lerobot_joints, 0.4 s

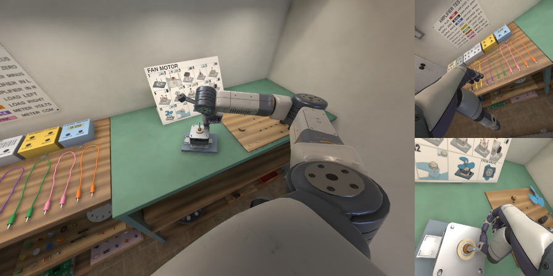R joints 68 63 -70 117 50 -102 107, 510 -341 79, -1 10 -99, 52 -85 -9, 0, tips 17 35 106, 20 54 107, 6 44 63, -10 42 56, -22 41 51. L joints 92 96 -53 126 94 -90 31, 380 400 304, 0 0 -100, -100 0 0, 96, tips 15 12 123, 21 -106 124, 4 -106 125, -13 -107 122, -28 -104 102. Torso joints 618. Base. Camera 114 -47 529, 55 -40 -73, -59 -81 0
{"right_j1.pos": 67.7, "right_j2.pos": 62.9, "right_j3.pos": -69.8, "right_j4.pos": 116.8, "right_j5.pos": 50.0, "right_j6.pos": -102.4, "right_j7.pos": 106.8, "right_grip.pos": 0, "right_thumb_x.pos": 16.8, "right_thumb_y.pos": 35.4, "right_thumb_z.pos": 106.0, "right_index_x.pos": 20.3, "right_index_y.pos": 54.4, "right_index_z.pos": 107.0, "right_middle_x.pos": 6.0, "right_middle_y.pos": 44.2, "right_middle_z.pos": 62.9, "right_ring_x.pos": -10.2, "right_ring_y.pos": 41.8, "right_ring_z.pos": 56.3, "right_little_x.pos": -21.6, "right_little_y.pos": 41.2, "right_little_z.pos": 51.4, "left_j1.pos": 91.9, "left_j2.pos": 96.2, "left_j3.pos": -53.1, "left_j4.pos": 126.4, "left_j5.pos": 94.1, "left_j6.pos": -89.5, "left_j7.pos": 31.4, "left_grip.pos": 100, "left_thumb_x.pos": 15.1, "left_thumb_y.pos": 12.0, "left_thumb_z.pos": 123.1, "left_index_x.pos": 21.1, "left_index_y.pos": -105.7, "left_index_z.pos": 124.2, "left_middle_x.pos": 4.0, "left_middle_y.pos": -106.2, "left_middle_z.pos": 125.3, "left_ring_x.pos": -12.5, "left_ring_y.pos": -106.9, "left_ring_z.pos": 121.5, "left_little_x.pos": -28.1, "left_little_y.pos": -104.4, "left_little_z.pos": 102.2, "t1.pos": 617.7, "forward.pos": 0.0, "left.pos": 0.0, "turn_left.pos": 0.0}

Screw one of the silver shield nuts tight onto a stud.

{"right_j1.pos": 66.2, "right_j2.pos": 69.4, "right_j3.pos": -69.4, "right_j4.pos": 120.0, "right_j5.pos": 49.6, "right_j6.pos": -87.5, "right_j7.pos": 89.4, "right_grip.pos": 3, "right_thumb_x.pos": 16.7, "right_thumb_y.pos": 31.9, "right_thumb_z.pos": 106.2, "right_index_x.pos": 20.1, "right_index_y.pos": 57.6, "right_index_z.pos": 106.8, "right_middle_x.pos": 6.0, "right_middle_y.pos": 43.7, "right_middle_z.pos": 63.5, "right_ring_x.pos": -10.2, "right_ring_y.pos": 41.0, "right_ring_z.pos": 56.3, "right_little_x.pos": -20.9, "right_little_y.pos": 40.4, "right_little_z.pos": 52.3, "left_j1.pos": 92.0, "left_j2.pos": 96.2, "left_j3.pos": -53.0, "left_j4.pos": 126.5, "left_j5.pos": 94.1, "left_j6.pos": -89.6, "left_j7.pos": 31.5, "left_grip.pos": 100, "left_thumb_x.pos": 15.1, "left_thumb_y.pos": 12.0, "left_thumb_z.pos": 123.1, "left_index_x.pos": 21.1, "left_index_y.pos": -105.7, "left_index_z.pos": 124.2, "left_middle_x.pos": 4.0, "left_middle_y.pos": -106.2, "left_middle_z.pos": 125.3, "left_ring_x.pos": -12.5, "left_ring_y.pos": -106.9, "left_ring_z.pos": 121.5, "left_little_x.pos": -28.1, "left_little_y.pos": -104.4, "left_little_z.pos": 102.2, "t1.pos": 617.6, "forward.pos": -0.1, "left.pos": -0.1, "turn_left.pos": 0.0}
